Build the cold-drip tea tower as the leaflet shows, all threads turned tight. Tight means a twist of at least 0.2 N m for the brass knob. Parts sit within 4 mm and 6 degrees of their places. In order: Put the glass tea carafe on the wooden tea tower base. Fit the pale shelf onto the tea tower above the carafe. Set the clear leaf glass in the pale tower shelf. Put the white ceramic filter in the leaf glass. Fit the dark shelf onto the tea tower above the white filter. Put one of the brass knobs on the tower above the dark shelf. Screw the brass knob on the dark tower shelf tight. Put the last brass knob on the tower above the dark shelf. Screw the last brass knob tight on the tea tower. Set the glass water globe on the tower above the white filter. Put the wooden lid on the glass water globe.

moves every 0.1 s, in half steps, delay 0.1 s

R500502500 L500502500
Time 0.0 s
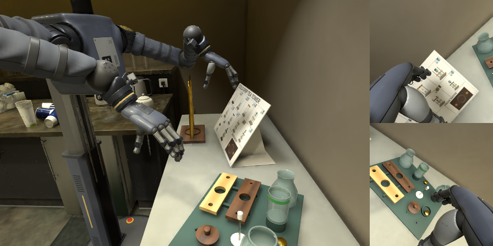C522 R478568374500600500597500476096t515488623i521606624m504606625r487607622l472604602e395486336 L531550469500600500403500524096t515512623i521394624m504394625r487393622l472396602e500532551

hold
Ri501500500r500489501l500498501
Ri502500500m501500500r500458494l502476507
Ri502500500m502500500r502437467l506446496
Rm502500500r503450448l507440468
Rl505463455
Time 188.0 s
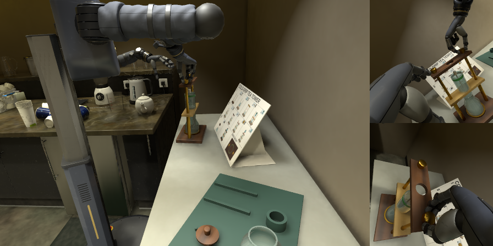C522 R497551514500600500572500569018t516530624i524563625m506562625r490543556l478542551e517494423 L464548575539583460425554539096t515512623i521394624m504394625r487393622l472396602e355541587

R500504500498578501500e498498588
R500504500498578501500t503519494m499492497e494496586
R498504501498580501500t502517495i498489497m499493498e491478586
R500504500498580501500t503519494i497488496m500492497e488450588
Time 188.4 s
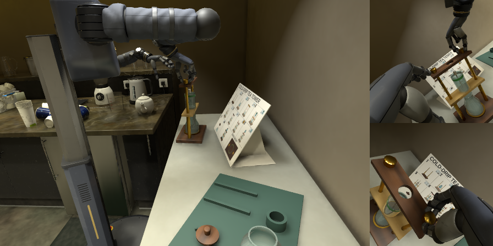C522 R497551514500600501598500518017t516530624i524563625m506562624r490543556l478542551e517495440 L464548575539583460425554539096t515512623i521394624m504394625r487393622l472396602e355542587

R500504500498578501500t503520494e482432580
R500504500498578501500e475430575
R500504500498580501500t503519494m500493498e474436564
R500504500498578501500t502517495i499490497m500495498e474450554
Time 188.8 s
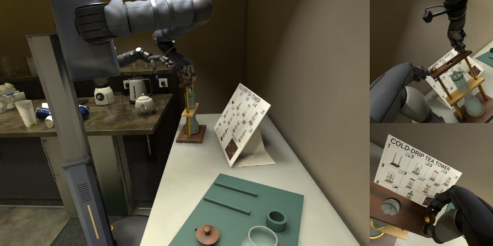C522 R497551514500600501592500460018t516529624i523563625m506562625r490543556l478542551e513482457 L464548575539583460425554539096t515512623i521394624m504394625r487393622l472396602e355541587

R500504500500556500500t501508498i499496499m500497499e480466536
R500502500500524500500t500499500i500501500m500500499
R502500499t501498500i499502500m500501500
Rt501497500i500502500m500502500
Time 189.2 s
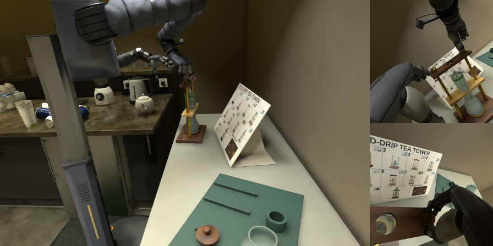C522 R497550514500600500573500432021t515528624i524564625m506563625r490543556l478542551e509475465 L464548575539583460425554539096t515512623i521394624m504394625r487393622l472396602e355542587

Rt501497500i500503500m500504500
Rt500497500i500504500m500504500
Rt500498500m500503500r500499501l500500501
R500502500500498500500m500502500r500498503l500500503
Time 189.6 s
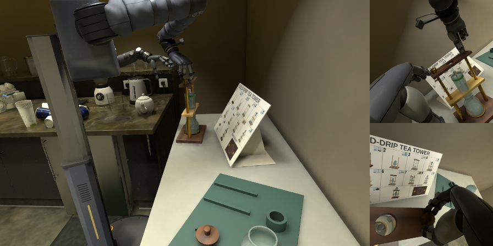C522 R497550514500600500574500432028t516524624i523568625m506567625r490543556l478542551e509475465 L464548575539583460425554539096t515512623i521394624m504394625r487393622l472396602e355542587

R500502500500464500500i500501500m500502500r500497504l500499503
R500502500500418500500r500499506l501498505
R500502497500390500500t499500500r500499504e514462443
R500500497500384500500l500500503
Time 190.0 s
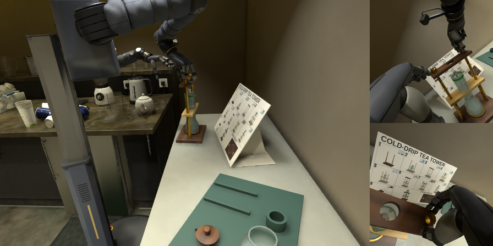C522 R497551515500600500594500467031t516524624i523569625m506569625r490540562l478540556e510473462 L464548575539583460425554539096t515512623i521394624m504394625r487393622l472396602e355541587

R500500497500382500500r500500502l500500502e515468412
R500502500501382502500r500500502
R500502500501382502500r500500502e509482389
R502502499500384500500r500500502l501500501
